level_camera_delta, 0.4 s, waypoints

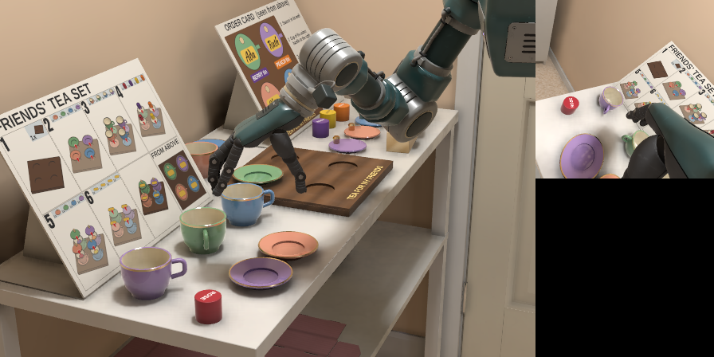R -22 503 1249, -3 100 0, -100 -3 -5, 96, tips 15 -17 120, 21 109 123, 4 111 122, -13 112 119, -28 109 99. Base. Camera 1433, -1 36 93, 100 2 0

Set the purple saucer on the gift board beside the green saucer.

R501591494500500500500i500503498r500500500l500500500 B500500500
